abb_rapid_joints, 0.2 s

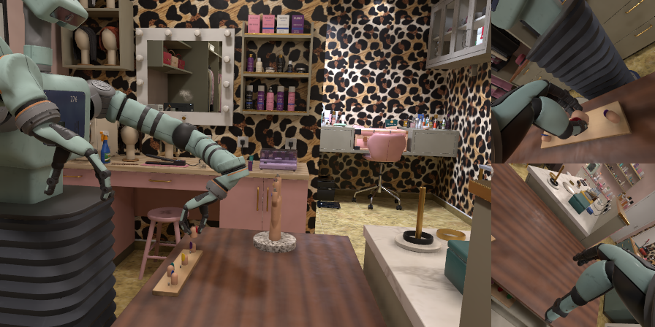R joints 13 147 -33 143 62 -14 84, 324 -367 291, 0 0 -100, 100 0 0, 81, tips 13 -10 103, 18 89 104, 3 90 105. L joints 66 28 -70 68 145 -109 -72, 410 62 89, -6 -3 -100, 91 42 -6, 14, tips 13 -24 104, 20 -50 105, 5 -51 105. Torso joints 312. Base. Camera 669 -958 443, -11 98 -15, 99 12 3
T_ROB_R: MoveAbsJ [13.1,146.9,-33.3,143.3,61.8,-13.5,83.6], vmax, fine, tool0;
T_ROB_R: g_MoveTo 80.6;
T_ROB_R: Set_thumb [12.6,-10.3,103.3];
T_ROB_R: Set_index [17.8,89.0,104.3];
T_ROB_R: Set_middle [3.4,89.6,105.3];
T_ROB_L: MoveAbsJ [66.2,28.3,-70.4,68.4,145.0,-108.6,-72.4], vmax, fine, tool0;
T_ROB_L: g_MoveTo 14.2;
T_ROB_L: Set_thumb [12.6,-24.0,104.0];
T_ROB_L: Set_index [19.8,-50.4,105.2];
T_ROB_L: Set_middle [5.5,-51.2,105.0];
Set_torso [312.3];
Set_base [0.0,0.0,0.0];

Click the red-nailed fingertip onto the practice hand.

T_ROB_R: MoveAbsJ [13.2,146.8,-33.3,143.3,61.7,-13.8,83.7], vmax, fine, tool0;
T_ROB_L: MoveAbsJ [67.1,37.3,-68.5,74.0,147.0,-100.2,-65.6], vmax, fine, tool0;
T_ROB_L: g_MoveTo 0.1;
T_ROB_L: Set_thumb [13.6,-34.0,102.0];
T_ROB_L: Set_index [18.8,-45.4,104.2];
T_ROB_L: Set_middle [5.5,-46.2,103.0];
Set_base [0.0,-0.2,0.0];
